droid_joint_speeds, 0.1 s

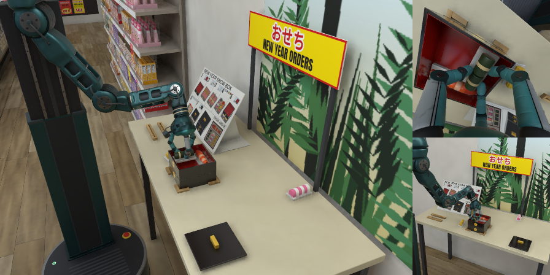R joints -69 26 73 -39 -89 -106, 308 403 98, 0 -1 -100, -99 14 0, 33, tips 0 -28 153, 20 12 151, -20 12 151. Torso joints 830. Base. Camera 1354 -69 810, -76 42 -49, 49 87 -2

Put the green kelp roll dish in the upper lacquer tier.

[-0.01, 0.01, -0.24, -0.01, 0.17, 0.15, 0.88, 0.000, 0.000, 0.000, 0.000, 0.000, 0.000, 0.000, 0.000, 0.000, 0.000, 0.000, 0.000, 0.00]
